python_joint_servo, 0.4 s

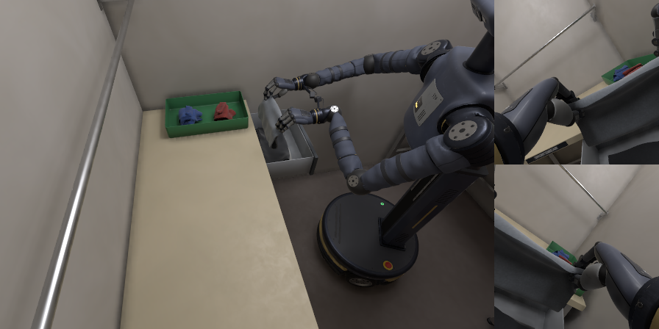R joints 43 48 -57 92 -16 -11 76, 684 -188 908, 66 30 -69, 62 30 72, 2, tips 16 36 125, 21 54 127, 5 52 125, -12 44 120, -27 49 109. L joints 35 0 -63 91 -51 -90 78, 596 -10 907, 69 21 -69, -63 -30 -72, 2, tips 15 -35 125, 21 -52 126, 3 -52 126, -12 -45 121, -28 -49 110. Torso joints 664. Base. Camera 521 836 1636, 16 -63 -76, -97 -25 0
right.servo_j([0.742, 0.832, -0.990, 1.603, -0.273, -0.197, 1.322])
right.gripper.move(0.002)
right.move_thumb(0.016, 0.036, 0.125)
right.move_index(0.021, 0.054, 0.127)
right.move_middle(0.005, 0.052, 0.125)
right.move_ring(-0.012, 0.044, 0.120)
right.move_little(-0.027, 0.049, 0.109)
left.servo_j([0.604, 0.000, -1.096, 1.583, -0.894, -1.574, 1.369])
left.gripper.move(0.002)
left.move_thumb(0.015, -0.035, 0.125)
left.move_index(0.021, -0.052, 0.126)
left.move_middle(0.003, -0.052, 0.126)
left.move_ring(-0.012, -0.045, 0.121)
left.move_little(-0.028, -0.049, 0.110)
torso.move(0.664)
base.move(0.000, 0.000, 0.000)

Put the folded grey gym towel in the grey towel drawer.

right.servo_j([0.753, 0.811, -1.005, 1.565, -0.266, -0.185, 1.318])
right.gripper.move(0.000)
right.move_thumb(0.020, 0.074, 0.105)
right.move_index(0.018, 0.029, 0.116)
right.move_middle(0.005, 0.041, 0.120)
right.move_ring(-0.011, 0.042, 0.120)
left.servo_j([0.612, 0.011, -1.099, 1.563, -0.871, -1.562, 1.396])
left.gripper.move(0.000)
left.move_thumb(0.020, -0.074, 0.105)
left.move_index(0.018, -0.029, 0.115)
left.move_middle(0.005, -0.041, 0.120)
left.move_ring(-0.011, -0.043, 0.120)
